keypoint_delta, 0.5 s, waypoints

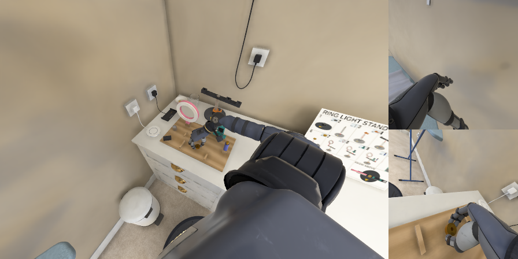R 20 656 430, 0 100 0, -99 0 -16, 24, tips 15 27 124, 24 66 125, 6 65 125, -9 40 59, -21 39 54. L -625 275 -131, -35 61 70, 89 0 45, 96, tips 15 12 123, 21 -106 124, 4 -106 125, -13 -107 122, -28 -104 102. Base. Head -42 49. Camera 704, 0 76 65, 100 0 0

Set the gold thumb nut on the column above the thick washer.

R499493500485500497515500502t501513496i499492498m500494498r499502497l500501498 L500500500t500500500 B500500500
